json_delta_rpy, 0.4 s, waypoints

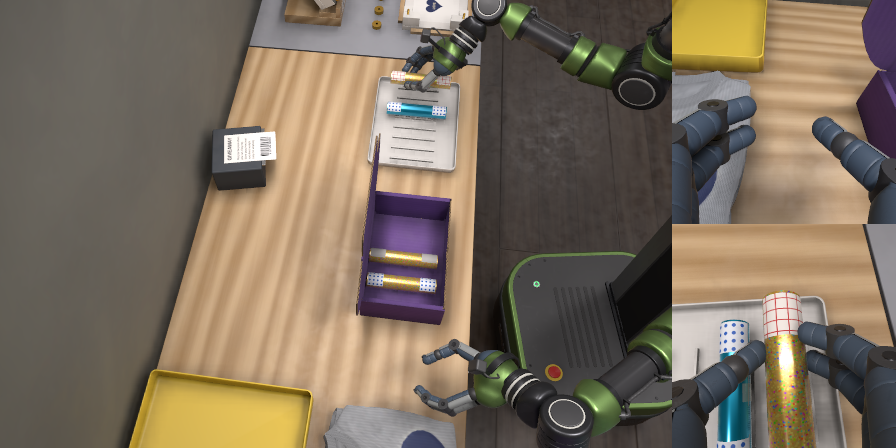R 553 -402 79, 65 -17 -74, -17 -98 7, 22, tips 0 -20 145, 12 18 146, -12 20 146. L 585 320 141, 84 -20 -50, -23 -97 0, 40, tips 0 29 146, 12 -28 147, -12 -28 147. Base. Camera 717 606 1186, 1 -49 -87, -100 2 -3

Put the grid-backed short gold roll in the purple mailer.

{"right": {"position": {"x": 5.7, "y": 70.0, "z": 43.9}, "rotation": {"roll": 0.5, "pitch": 0.0, "yaw": 0.0}, "grip": 0.06, "thumb": {"thumb_x": 0.0, "thumb_y": 11.7, "thumb_z": -3.9}, "index": {"index_x": 0.0, "index_y": -8.9, "index_z": -2.9}, "middle": {"middle_x": 0.0, "middle_y": -11.9, "middle_z": -4.0}}, "left": {"position": {"x": 0.6, "y": -1.6, "z": 0.1}, "rotation": {"roll": -0.1, "pitch": 0.0, "yaw": 0.0}, "thumb": {"thumb_x": 0.0, "thumb_y": 0.4, "thumb_z": -0.1}, "index": {"index_x": 0.0, "index_y": 0.0, "index_z": 0.2}, "middle": {"middle_x": 0.0, "middle_y": 0.0, "middle_z": 0.2}}, "base": {"forward": 0.2, "left": 0.0, "turn_left": 0.0}}
